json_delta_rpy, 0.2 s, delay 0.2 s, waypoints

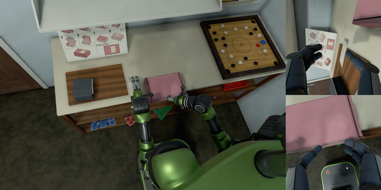R 437 -33 860, 53 -7 -84, -13 -99 0, 54, tips 0 -36 145, 12 35 146, -12 35 146. L 552 198 912, 94 -9 -34, -34 -6 -94, 56, tips 0 37 146, 12 -35 146, -12 -36 146. Base. Camera 110 354 1900, 34 -17 -93, -24 -97 9

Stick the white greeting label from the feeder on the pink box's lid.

{"right": {"position": {"x": -0.3, "y": 30.3, "z": -47.4}, "rotation": {"roll": -0.5, "pitch": -2.4, "yaw": -1.0}, "thumb": {"thumb_x": 0.0, "thumb_y": 0.1, "thumb_z": 0.1}, "index": {"index_x": 0.0, "index_y": 0.3, "index_z": 0.0}, "middle": {"middle_x": 0.0, "middle_y": 0.3, "middle_z": 0.0}}, "left": {"position": {"x": 0.4, "y": 0.1, "z": -0.3}, "rotation": {"roll": 0.0, "pitch": 0.1, "yaw": -0.3}, "thumb": {"thumb_x": 0.0, "thumb_y": 0.0, "thumb_z": -0.1}, "index": {"index_x": 0.0, "index_y": -0.1, "index_z": -0.1}, "middle": {"middle_x": 0.0, "middle_y": -0.1, "middle_z": -0.1}}, "base": {"forward": 0.0, "left": -0.1, "turn_left": 0.0}}
